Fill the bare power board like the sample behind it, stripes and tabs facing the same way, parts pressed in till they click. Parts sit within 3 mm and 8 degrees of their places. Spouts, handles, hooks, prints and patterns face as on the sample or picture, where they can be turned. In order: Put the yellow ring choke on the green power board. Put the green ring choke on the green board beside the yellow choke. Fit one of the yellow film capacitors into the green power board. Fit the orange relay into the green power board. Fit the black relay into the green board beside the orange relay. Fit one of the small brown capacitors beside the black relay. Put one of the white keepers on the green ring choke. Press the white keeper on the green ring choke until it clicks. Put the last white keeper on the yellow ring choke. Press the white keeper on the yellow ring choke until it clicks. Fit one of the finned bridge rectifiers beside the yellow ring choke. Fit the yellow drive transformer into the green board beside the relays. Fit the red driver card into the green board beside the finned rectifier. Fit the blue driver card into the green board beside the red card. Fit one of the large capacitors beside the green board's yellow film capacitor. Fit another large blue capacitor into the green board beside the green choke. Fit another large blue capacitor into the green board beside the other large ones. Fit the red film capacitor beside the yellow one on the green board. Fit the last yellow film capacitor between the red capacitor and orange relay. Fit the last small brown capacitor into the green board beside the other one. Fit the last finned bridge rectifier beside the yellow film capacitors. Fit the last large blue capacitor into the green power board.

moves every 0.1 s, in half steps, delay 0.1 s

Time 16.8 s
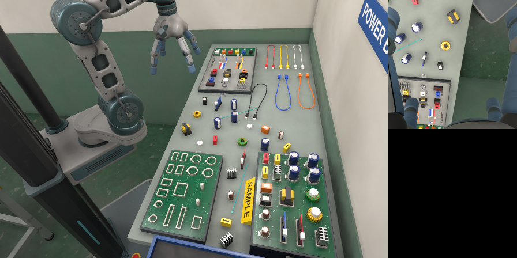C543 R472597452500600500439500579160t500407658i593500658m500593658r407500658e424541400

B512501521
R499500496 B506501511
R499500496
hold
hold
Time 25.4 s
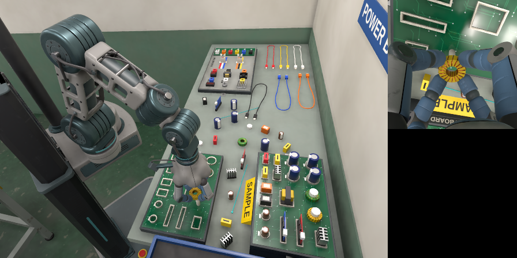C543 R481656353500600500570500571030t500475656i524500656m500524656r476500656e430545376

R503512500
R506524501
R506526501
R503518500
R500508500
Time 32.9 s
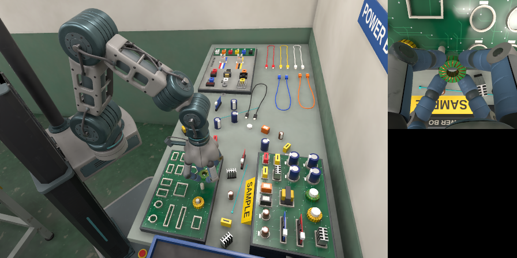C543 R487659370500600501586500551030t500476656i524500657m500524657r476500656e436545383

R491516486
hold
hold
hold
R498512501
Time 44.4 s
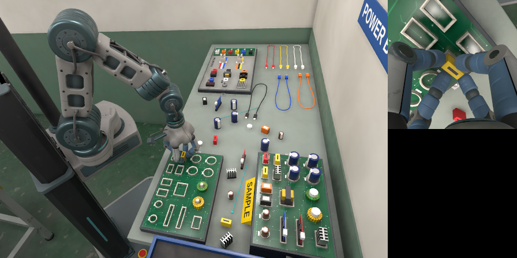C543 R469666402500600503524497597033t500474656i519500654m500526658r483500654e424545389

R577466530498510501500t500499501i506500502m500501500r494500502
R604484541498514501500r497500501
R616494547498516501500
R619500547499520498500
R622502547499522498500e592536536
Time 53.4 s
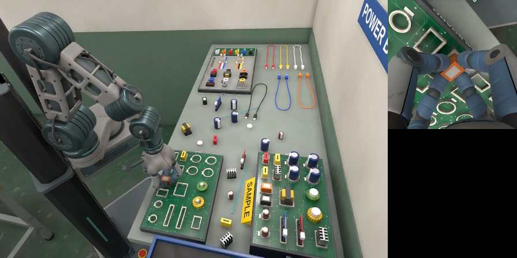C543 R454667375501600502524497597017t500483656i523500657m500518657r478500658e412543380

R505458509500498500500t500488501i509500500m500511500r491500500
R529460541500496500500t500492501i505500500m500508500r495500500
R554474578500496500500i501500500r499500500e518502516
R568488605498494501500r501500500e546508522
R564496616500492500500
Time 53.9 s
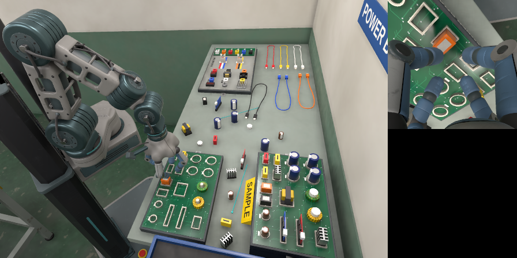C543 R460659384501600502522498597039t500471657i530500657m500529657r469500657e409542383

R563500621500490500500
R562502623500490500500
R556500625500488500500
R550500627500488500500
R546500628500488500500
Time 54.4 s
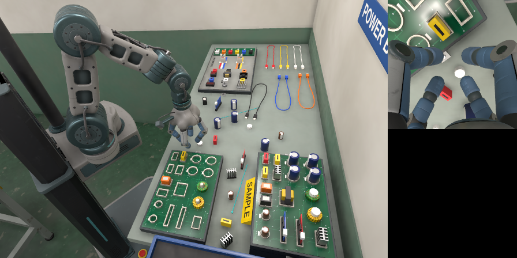C543 R477659415500600501514499599039t500471657i530500657m500529657r470500657e428544394

R543500631502490499500
R535500631502490499500
R531500632500488500500
R527500633500488500500
R521500633500490500500
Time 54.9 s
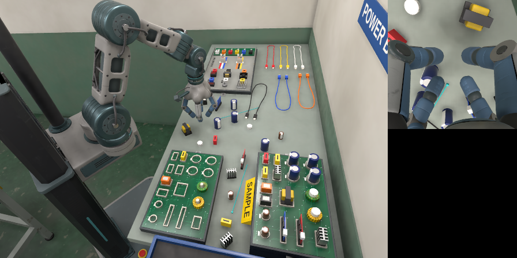C543 R488659450500600500503500600039t500471657i530500657m500529657r470500657e445549413

R514500628502492499500
R509500622502492499500e527532574
R505502604500494500500e522532567
R502502584500496500500e516526554
R503508560502496499500
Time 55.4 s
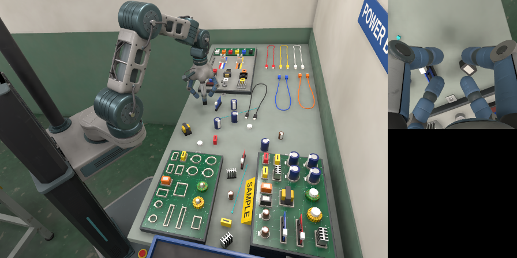C543 R491659483499600500496500600039t500471657i530500657m500529657r470500657e454556435

R501512536
R500510516
hold
hold
hold
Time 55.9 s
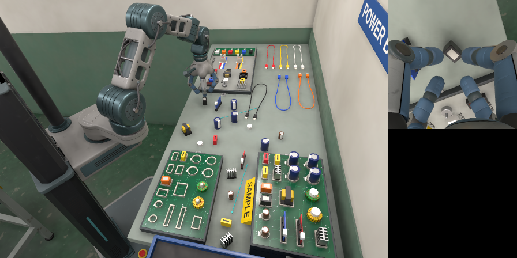C543 R492660493500600500494500600039t500471657i530500657m500529657r470500657e456559441

R499518498
R497536500
R497546500
R500544500
R500536500
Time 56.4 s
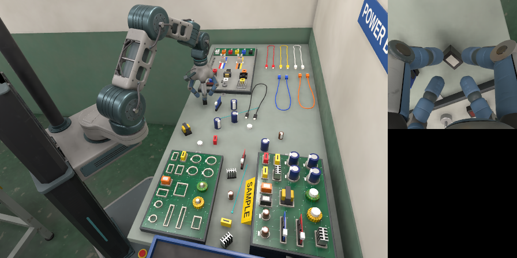C543 R491667492500600500494500600039t500471657i530500657m500529657r470500657e457561443

R499526498
R500514500
hold
hold
hold
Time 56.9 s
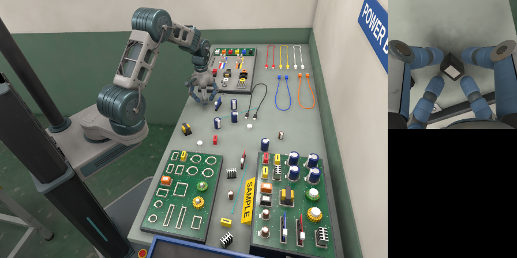C543 R491673492500600500494500600039t500471657i530500657m500529657r470500657e459564445

Rt500511500i488500500m500489500r511500500
hold
Rt500511500i488500500m500489500r512500500
Rt500505497i491500495m500491495r509500495
Rt500520487i472500480m500468479r528500481
Rt500533475i457500460m500452458r542500462
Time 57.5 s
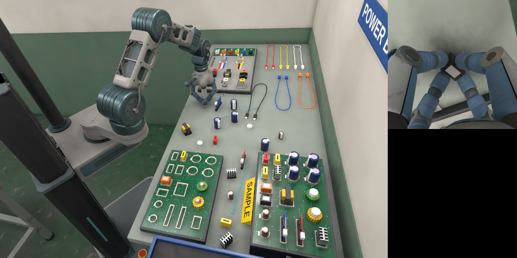C543 R491672492500600500494500600025t500479658i518500657m500523658r482500657e458564445

Rt500535473i454500456m500450452r544500458
Ri456500457r543500459e506482513
Ri456500458e509474521
Re507476521
Rr542500460e507480521
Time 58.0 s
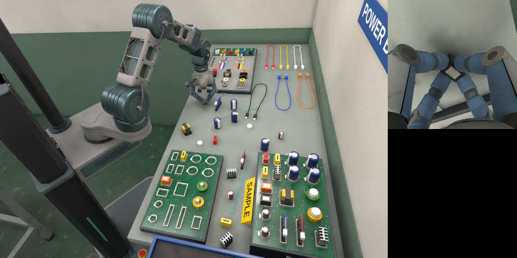C543 R491673492500600500494500600021t500481655i516500655m500521656r484500654e459561447

Re505478522
Re503478523
Re501482523
Re499484524
Re498484523
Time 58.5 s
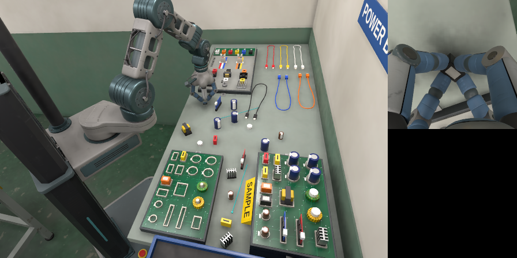C543 R491673492500600500494500600021t500481655i516500655m500521656r484500654e461555453

Re496486524
Re495488525
Re493488524
Re493490524
Ri456500459m500450451r542500461e492492525
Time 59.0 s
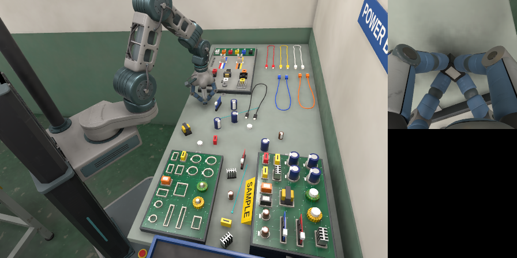C543 R491673492500600501494499600021t500481655i516500655m500521656r484500654e460552459

Re491494523
Re489494522
Re488496523
Re487498521
Re487498521
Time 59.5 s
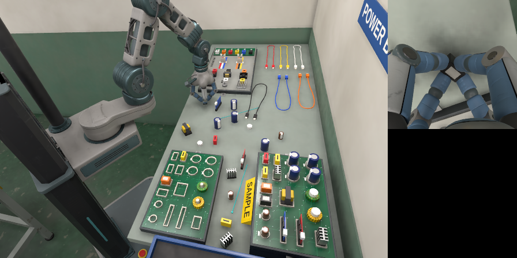C543 R491673492500600501494499600021t500481655i516500655m500521656r484500654e457550465

Re485500523
Re484500521
Re482502520
Re482504520
Re482504520
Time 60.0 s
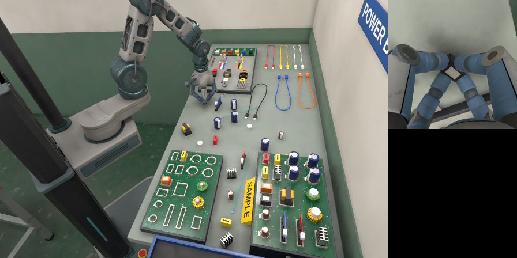C543 R491673492500600501494499600021t500481655i516500655m500521656r484500654e453550470

Rm500450450r542500462e483506517
R502498499e481506515
R500482497e475498505
R501460494499502498500e470484491
R503440469499508498500
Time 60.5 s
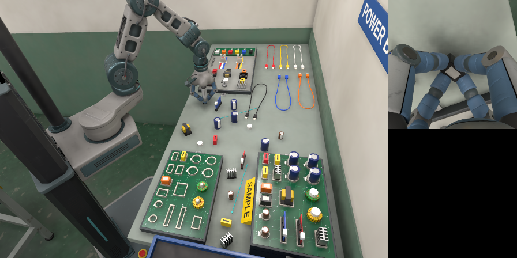C543 R491671492500600500494500600021t500481655i516500655m500521656r484500654e448551474

R502430439500516500500
R502440408501526502500
R500458386500536500500
R498478375498544501500
R491488373498548501500i457500460m500450449r541500463
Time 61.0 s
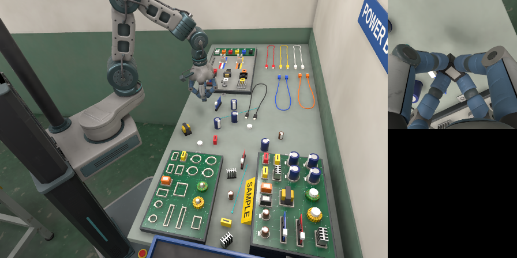C543 R492656474501600501512499599021t500481655i516500655m500521656r484500654e438544462

R487496371500552503500
R483500372500556500500
R477500374500558500500
R472500375498560501500e497500474
R468500376498562501500e502502480
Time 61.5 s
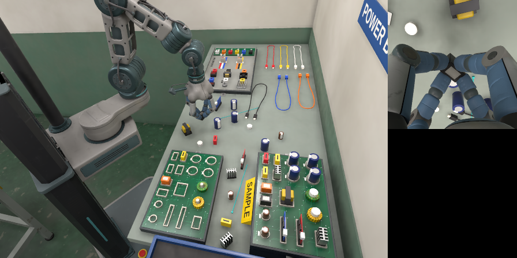C543 R487655440501600501558499581021t500481655i516500655m500521656r484500654e434542450

R462500378500562500500e505502475
R458500379500562500500
R455500379498560501500
R449500381498558501500
R444500385498556501500
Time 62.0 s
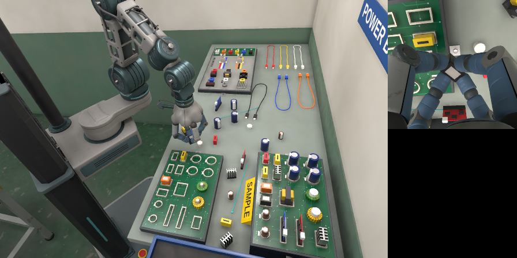C543 R477655407501600501593499537021t500481655i516500655m500521656r484500654e436542442

R440500386498554501500m500450448r541500465
R440500389497550500500
R438502396499542498500
R438508406500536500500
R447520427498526501500
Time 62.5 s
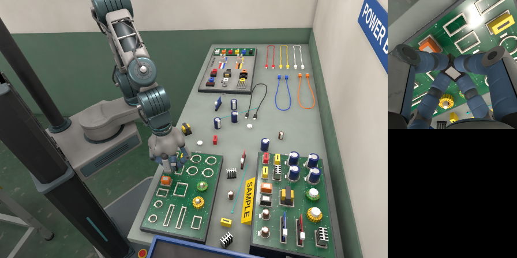C543 R461655377502600500600498490021t500481655i516500655m500521656r484500654e438542427

R461530446498518501500
R477534469498510501500
R491532486
R499520498
Ri457500461m500449447
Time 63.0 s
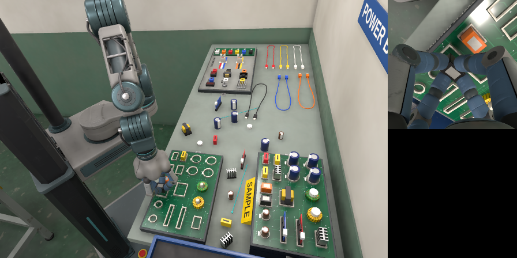C543 R452663365501600500597499475021t500481655i516500655m500521656r484500654e439545413

hold
hold
R498504501499500496500
R497508500499500493500
R497510500
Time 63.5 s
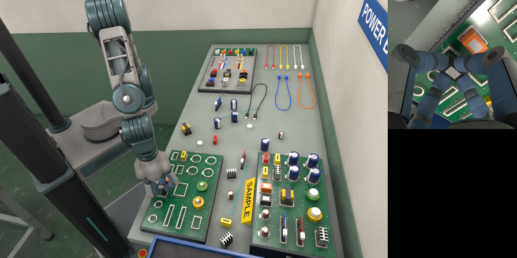C543 R452664365502600499597498475021t500480655i516500655m500521656r484500654e439545412

R500510500
R500510500
R500510500
R500514500m500449446r540500466
R500516500
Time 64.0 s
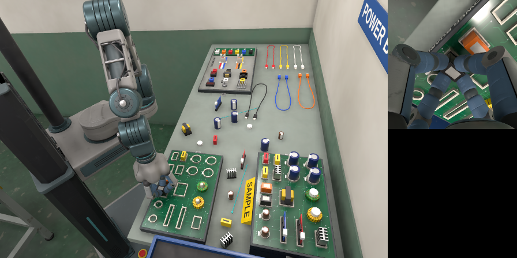C543 R451666365504600499597496475021t500481655i516500655m500521656r485500654e439545410

R500520500
R500522500i455500456m500451454r543500458
R501524502
R501524502
R500522500
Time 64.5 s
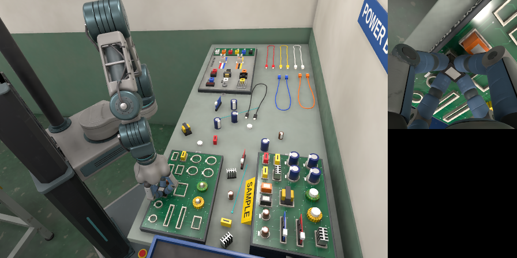C543 R451667365504600499597496475021t500481655i516500655m500521656r485500654e439546409

hold
R500516500
R500510500
R500506500
R500500500
hold
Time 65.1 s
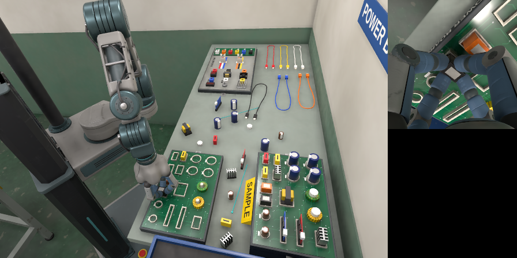C543 R451667365504600499597496475021t500481655i516500654m500521656r485500654e439546409

hold
R500500500t500526483i463500470m500459469r535500471
R500498500t500510495i486500492m500484492r514500492
R500496500t500499500i501500500m500501500r499500500
R501490502t500497500i503500500m500503500r497500500
R508474504t500497500i503500500m500503500r497500500
R520460509500496500500
R554462528500488500500t500499500i502500500
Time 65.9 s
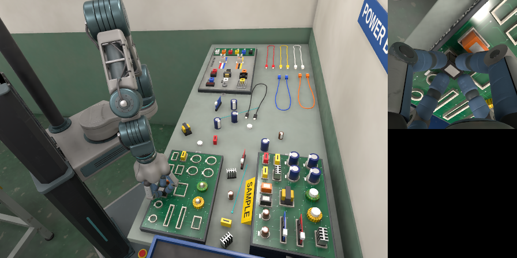C543 R452665365504600499597496475028t500477655i519500655m500524657r481500654e439545412

R587472545500482500500t500498501i506500501m500503500r494500501
R609486558500476500500t500496502i507500502m500503501r493500502
R619496563501470502500t500496502i507500502m500503501r493500503
R620500562501466502500t500497501m500502501r495500502
R620500564500464500500i503500501m500502500
